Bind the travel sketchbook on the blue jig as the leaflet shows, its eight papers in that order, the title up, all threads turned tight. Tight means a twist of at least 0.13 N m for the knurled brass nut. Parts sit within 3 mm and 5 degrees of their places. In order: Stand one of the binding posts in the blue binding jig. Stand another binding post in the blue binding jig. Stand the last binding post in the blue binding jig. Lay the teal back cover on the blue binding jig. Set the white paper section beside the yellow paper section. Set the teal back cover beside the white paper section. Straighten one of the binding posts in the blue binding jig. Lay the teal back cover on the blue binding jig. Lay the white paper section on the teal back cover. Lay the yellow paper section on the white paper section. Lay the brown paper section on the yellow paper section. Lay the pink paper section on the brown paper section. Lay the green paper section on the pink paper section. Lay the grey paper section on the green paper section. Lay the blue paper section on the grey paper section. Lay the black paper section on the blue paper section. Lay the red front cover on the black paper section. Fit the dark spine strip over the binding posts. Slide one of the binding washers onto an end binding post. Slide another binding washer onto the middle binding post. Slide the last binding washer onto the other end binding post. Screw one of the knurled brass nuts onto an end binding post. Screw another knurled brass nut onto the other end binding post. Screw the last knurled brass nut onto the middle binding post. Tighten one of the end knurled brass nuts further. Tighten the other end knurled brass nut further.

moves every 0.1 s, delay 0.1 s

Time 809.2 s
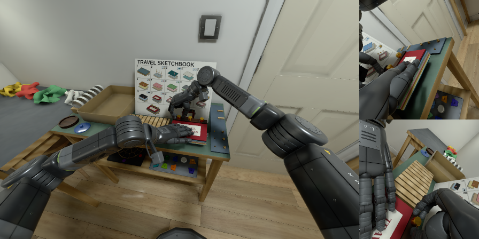C543 R500593355495600500400495506022t514528624i524565626m506565624r490541559l478541553e573560296 L495605319509599508423512438030t556396575i527357596m505347602r482355598l460377585e400586282 E504533

Rl500500502
Rr500501503l500500502
R501499499500500500500r500500502
R501500500
Rt501501500i500498500m500498500r500500502l501499502
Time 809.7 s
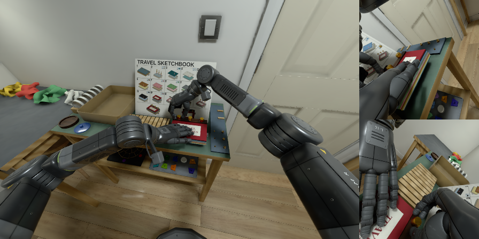C543 R500593355495600500400495502022t514529624i524565626m506565625r490541564l478540557e571560297 L495605319509599508423512438030t556396575i527357596m504347602r482355598l460377585e400586282 E504533

R501500501t501504500i500494500m500495500
Rm500495500r500500501
Rt500504500i500494500m500495500
Rt500504501i500499500
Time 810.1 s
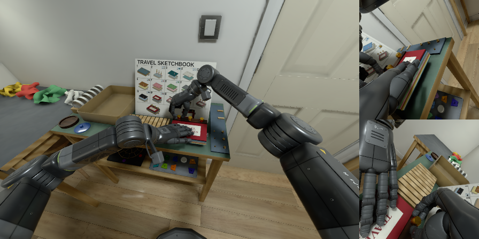C543 R500593356495600500400495502015t515531624i524561626m506561626r490540566l479539559e571560297 L495605319509599508423512438030t556396575i527357596m504347602r482355598l460377585e400586282 E504533

Rt500506498i499496498m500497498
R502500499t501515495i498492497m500493496r500500497l500501498
Rt502522490i497487495m499489494l501500497
R501499499500501500500r500500497l501500497
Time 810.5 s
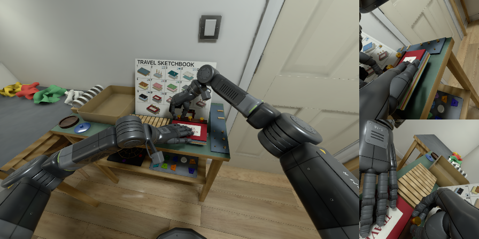C543 R500593356495600500400495502012t515533624i524560625m506560625r490540566l479539559e571560297 L495605319509599508423512438030t556396575i527357596m504347602r482355598l460377585e400586282 E504533

R501499499500514500500t503521492i498487495m499488495r500500497l501501498
R501499500499531500500r500500497l501500498e528499494
R501499500498544500500r500500497l500500498
R501499500498548500500i497488496r500500497l500500498
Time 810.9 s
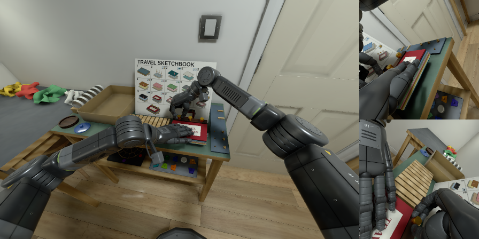C543 R500593355495600500402495519010t513534623i524558625m506559625r490540562l479540555e576560296 L495605319509599508423512438030t556396575i527357596m505347602r482355598l460377585e400586282 E504533

R501499499498548501500 Lm500522517
R500498500498549501500t508521492r500501497l500501498
R501499501497548501500e499483501
R501498501497548500500t513521492i497491496m500486493l500501498 Lm500521518
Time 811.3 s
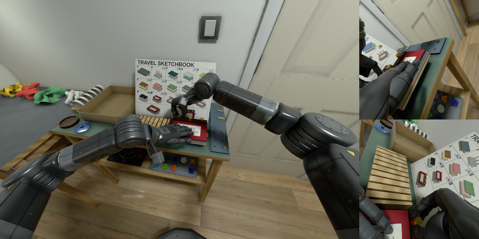C543 R500594355495600500431496572008t508535623i524556625m506560626r490540559l479540553e584556294 L495605319509599508423512438030t556396575i527357596m504347601r482355598l460377585e400586282 E504533

R502498501498535500500
R500499499501486500500t516520493i497490496r499501499l500501499
Rt516520493i497487495m499490496
hold
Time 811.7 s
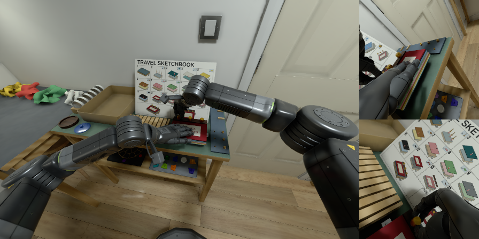C543 R501594356495600500462498592007t508536622i524558625m507557624r490541557l478541551e582553294 L495605319509599508422512438030t556396575i527357596m504347601r482355598l460377585e400586282 E504533

Rt513521492i497485494m499493497r500502499 Lm500522519
hold
R500499499500500500500
Lm501522519
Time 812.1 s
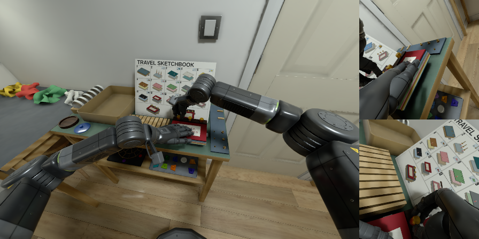C543 R501594356495600501446497584007t512535623i525559626m505555624r490543556l478542551e583554294 L495605319509599508423512438030t556396575i527357596m504347602r482355598l460377585e400586282 E504533

R499499499t513521491i495483493m500495497
hold
R500499499500500500500
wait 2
Rt513521492m500496499 Lm500522519
hold
R499499499t508512496i498490496m500498499
R497499498t501501500i500499500m500500499
R496499497499500501500t500499500i500501500m500501500
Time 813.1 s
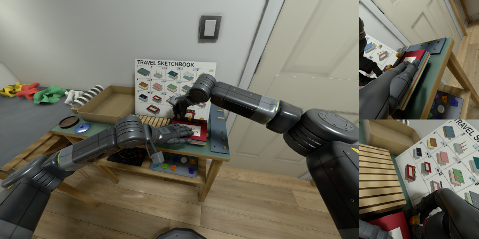C543 R501594356495600501446497584007t512535623i525560626m506554624r490543556l478542551e584554294 L495605319509599508423512438030t556396575i527357596m504347602r482355598l460377585e400586282 E504533

Rt501499500i499502500m500502500
R497499497500491501500t501501500i499500500m500500499
R497500497501474500500t501500500i500501500m500501500
R497499497502459500500t502495500i500505500m500506501r500499501l500499501
